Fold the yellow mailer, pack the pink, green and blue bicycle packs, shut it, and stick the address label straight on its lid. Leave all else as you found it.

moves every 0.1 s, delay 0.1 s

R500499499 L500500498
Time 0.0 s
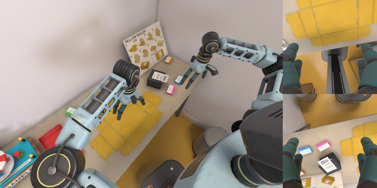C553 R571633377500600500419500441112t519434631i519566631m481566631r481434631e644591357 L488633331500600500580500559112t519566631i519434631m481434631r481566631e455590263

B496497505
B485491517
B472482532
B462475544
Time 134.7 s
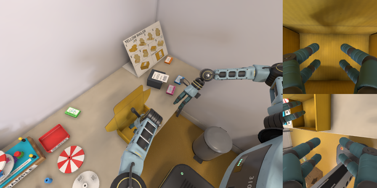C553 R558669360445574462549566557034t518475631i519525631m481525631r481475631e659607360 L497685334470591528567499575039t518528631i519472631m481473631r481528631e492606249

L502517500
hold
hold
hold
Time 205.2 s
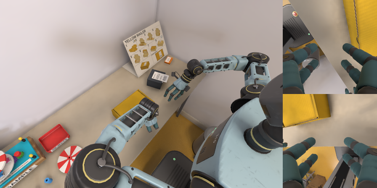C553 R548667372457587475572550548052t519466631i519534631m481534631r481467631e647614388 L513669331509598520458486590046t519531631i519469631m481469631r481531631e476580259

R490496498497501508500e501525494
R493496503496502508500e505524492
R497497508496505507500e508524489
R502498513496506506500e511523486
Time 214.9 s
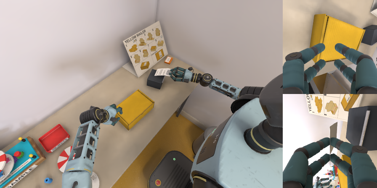C553 R553662418407510536510599496000t519495630i519506630m481506630r481495630e663650349 L469665339528582550540443572017t519517631i519483631m481483631r481517631e468603238

R460499452498510497500e489438573
R460501448497512497500e472469559
R463504451497514494500e463514530
R463504450497514494500
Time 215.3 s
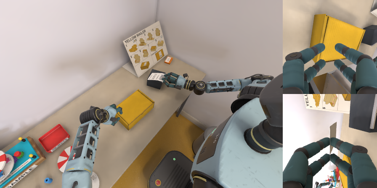C553 R539662403413514548512599492000t519495630i519506630m481506630r481495630e662633370 L469665339528582550540443572017t519517631i519483631m481483631r481517631e468603238

R459504446497512494500
R456502445497511495500
R455501446497510495500
R456501447497510495500
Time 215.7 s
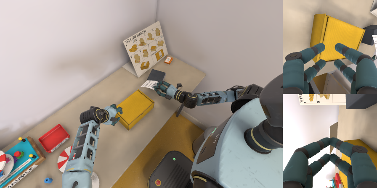C553 R525663386424521561516598487000t519495630i519506630m481506630r481495630e645654367 L469665339528582550540443572017t519517631i519483631m481483631r481517631e468603238

R461501453497508496500
R467502460498505496500
R472503467498502497500
R474505472498501498500
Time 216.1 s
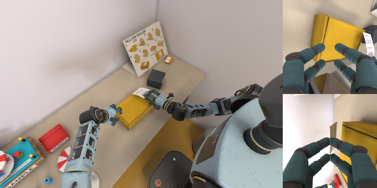C553 R512664372430526567519596482000t519495630i519506630m481506630r481495630e622670355 L469665339528582550540442572017t519517631i519483631m481483631r481517631e468603238

R474505474497500498500
R476506475
R483503482498499499500
R492502490
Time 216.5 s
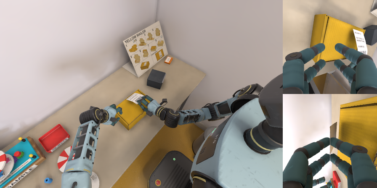C553 R502666363432530567522595480000t519495630i519506630m481506630r481495630e610672348 L469665339528582550540443572017t519517631i519483631m481483631r481517631e468603238

hold
hold
R502499501500500500500
R501500500 L502499502500501500500
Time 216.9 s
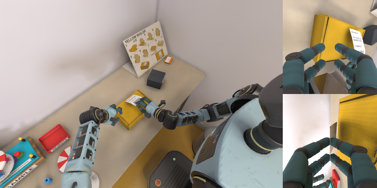C553 R500667360432531566522595479000t519495630i519506630m481506630r481495630e607673347 L469665339528582550540442572017t519517631i519483631m481483631r481517631e468603238

R502504501 L508501519502504499500
R503510501 L516504540504508497500e501508540
R505513501498500497500 L523506557506511496500
R505515500495500495500 L526507563506512496500
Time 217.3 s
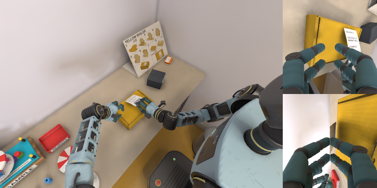C553 R500669360432531566523595479000t519495630i519506630m481506630r481495630e608673347 L472666347533580551542440568017t519517631i519483631m481483631r481517631e468604243

R505514498493500493500 L529509561506511497500
R505514497491500491500 L531512555505508498500
R504513497490500489500 L530514544504505499500
R503512498489500488500 L527515533
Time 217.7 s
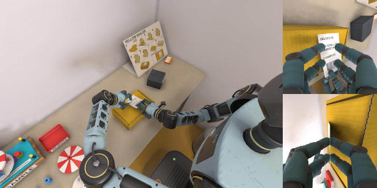C553 R502674360435540564529591472000t519495630i519506630m481506630r481495630e608673346 L481669365542576550547435559017t519517631i519483631m481483631r481517631e472611264

R501508499491500491500 L520516521
L513517513501499500500
R500501499 L507518506
L503517502
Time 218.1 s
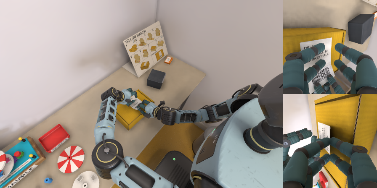C553 R502677360440554559539584462000t519495630i519506630m481506630r481495630e605673345 L489676375543574551548433557017t519517631i519483631m481483631r481517631e477615273

L501512500
L501507499
Lm500496501
Li500495502m500494502
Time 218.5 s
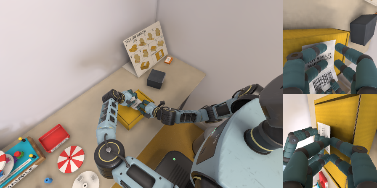C553 R502678360440554559539584462000t519495630i519506630m481506630r481495630e605673345 L489679375543574551548433557013t519517631i519487630m481488629r481517631e478618274

Li500494502m500492502
Rt500508496i500486493m500487493r500514493 Li500493503m500491503
R501498499t500503499i500494498m500495498r500505498 Li500492503m500490503
R500496500t500499500i500501500m500501500r500499500 Li500491503m500489504
R500495500t500497500i500503500m500503500r500497500 Li500491503m500488504
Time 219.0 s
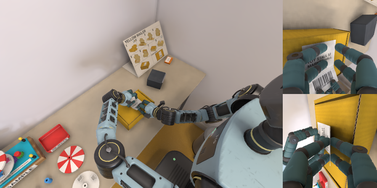C553 R502678360440554559539584462000t519495630i519506630m481506630r481494630e605673345 L489679375543574551548433557013t519517631i519487630m481488629r481517631e478618274

R500495500t500495500i500505500m500505500r500495500 Li500490503m500488504
R500495500t500484500i500515500m500515500r500485500 Li500489503m500487504
R500494500t500486501i500515500m500516499 Li500489503m500486504
R500494500i500510500m500515499 Li500488503
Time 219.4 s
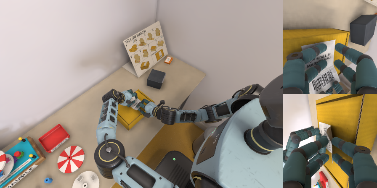C553 R502676360440554559539584462005t519490630i519511631m481512631r481491631e604673345 L489679375543574551548433557014t519517631i519487630m481487630r481517631e478618274

R500495500m500509498r500495500 Lm500486503
R501496500m500505498 Li500488503m500485503
Li500487503m500484503
R501492499503500502500m500501500
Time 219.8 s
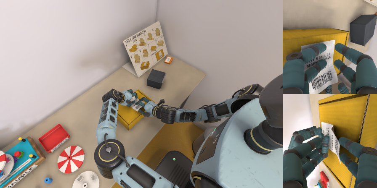C553 R501675360440554559539584462030t519478631i519524631m481527631r481479631e604673345 L489678375543574551548433557015t519517631i519486630m481486630r481517631e478618274

R501487500506500506500i500498500m500498501 Li500487504m500484504
R500482501508500508500m500495501 Li500486504m500484504
R499480501508500509500i500496499m500495501 Lm500483504
R499479502509500509500i500495498m500496500
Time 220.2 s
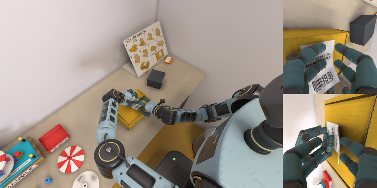C553 R501671361437548561535588467032t519478631i519526632m481527631r481478631e604673346 L489678376543574552548433557016t519517631i519485631m481486630r481517631e478618274

R499479501509500510500i500493497e504499502 Li500486503m500482504
R501479501508500509500i500491497 Lm500481504
R502478500507500507500i500488496m500499500 Li500486503m500479504
R504478498i500487496 Lm500479504
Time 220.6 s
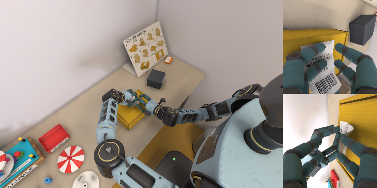C553 R500665362433536565526593475037t519478631i519531633m481523631r481478631e606672347 L489678376543574551547433557017t519517631i519484631m481487630r481517631e478617274

R504480497501500501500i500487496 Lm500482503
R504485497i500486496
R503490498499501499500i500485496
Ri500484496 Li500485503m500480504
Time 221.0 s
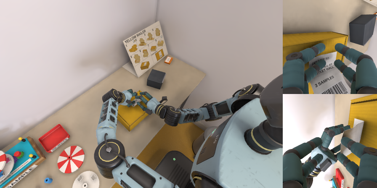C553 R501658361431530566522595479034t519478631i519528632m481523631r481478631e605672348 L489678375543574551548433557017t519517631i519484631m481484630r481517631e478617274

hold
hold
hold
Li500485502m500479504
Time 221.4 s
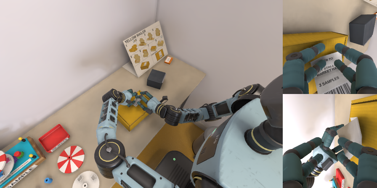C553 R501657361432531566523595478029t519478631i519522631m481523631r481478631e604672347 L489678376543574551547433557017t519517631i519484631m481485630r481517631e478617274

hold
Ri500492497
Ri500504502
Ri500508503
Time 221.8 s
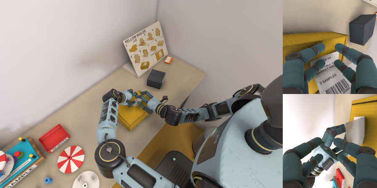C553 R501657361432531566522595479020t519478631i519514628m481523631r481478631e604672347 L489678376543574552548433557017t519517631i519483631m481483631r481517631e478618275

Ri500508503
hold
hold
hold
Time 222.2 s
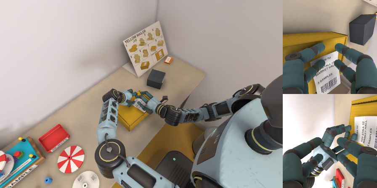C553 R501657361432531566523595479027t519478631i519521631m481523631r481478631e604672347 L489678376543574552548433557017t519517631i519483631m481483631r481517631e478618275

Ri500501500 Li500486503
hold
hold
R510508492495500495500t500497500i500503500m500503501r500497501 Lm500482503
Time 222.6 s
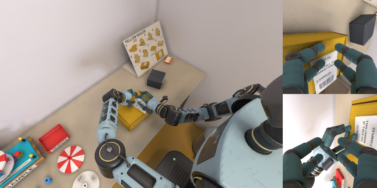C553 R501657361432531566523595479028t519478631i519522631m481523631r481478631e604672347 L489678376543574552548433557017t519517631i519483631m481483631r481517631e478618275

R520516485490500489500
R526522481486501485500m500502500r500497500
R525524483485501484500
R519526489485501484500
